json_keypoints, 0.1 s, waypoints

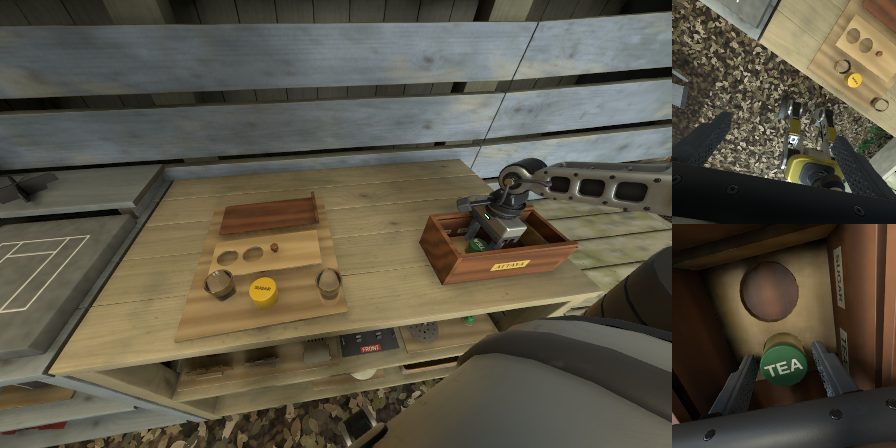R 276 -542 46, -1 0 -100, 94 -33 -1, 60. L 361 258 506, 0 0 -100, 0 -100 0, 110. Base. Head -28 44. Camera 112 -39 496, 63 -34 -70, -47 -88 0
{"right": {"points": [277.2, -541.3, 166.3, 238.7, -528.5, 46.6, 313.9, -555.2, 46.1]}, "left": {"points": [361.0, 258.4, 626.4, 361.1, 193.4, 506.4, 361.0, 323.4, 506.4]}, "base": [0.0, 0.0, 0.000], "head": [-0.492, 0.769]}

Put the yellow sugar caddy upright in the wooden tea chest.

{"right": {"points": [276.8, -539.9, 223.7, 238.9, -526.1, 103.9, 314.1, -552.8, 103.6]}, "left": {"points": [361.1, 258.0, 626.6, 361.2, 193.0, 506.6, 361.1, 323.0, 506.6]}, "base": [0.2, 0.0, 0.000], "head": [-0.487, 0.761]}
